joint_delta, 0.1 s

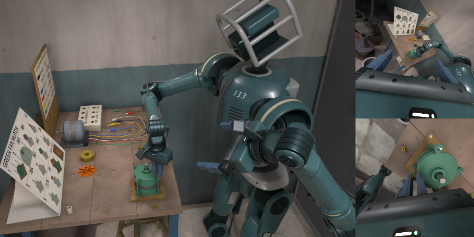R joints 66 28 -83 111 -112 93 40, 375 -63 110, 0 1 -100, 66 -75 0, 11. L joints 14 75 37 107 -47 90 -2, 346 343 505, 39 -81 -43, -72 -56 40, 110. Torso joints 496. Base. Camera 653 940 973, -29 -81 -51, -94 34 0

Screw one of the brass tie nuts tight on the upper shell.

R472495532499481525764496 L500500499500500500500500 B500500500
